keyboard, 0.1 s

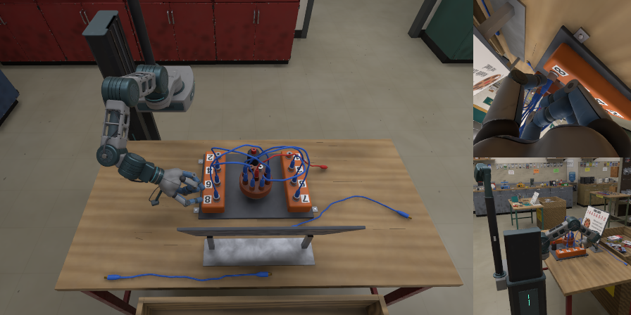R -136 872 525, 80 59 -3, 10 -8 99, 27, tips 0 -26 158, -15 0 129, 0 20 157, 23 0 97. Base. Camera 990, 0 78 62, 100 0 0

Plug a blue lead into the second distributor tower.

> a2 r1 w2 i5 e5 l2 x1
